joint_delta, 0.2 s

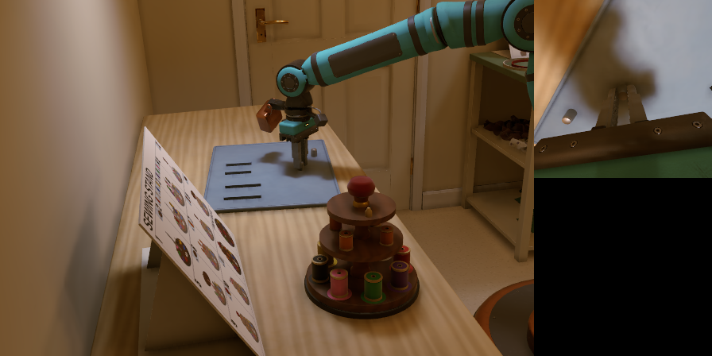R joints 56 14 96 0 69 12, 464 -597 29, 0 0 -100, 93 38 0, 16. Camera 1229 633 601, -44 -81 -39, -87 50 -6

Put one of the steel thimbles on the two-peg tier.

R499498494500509501497
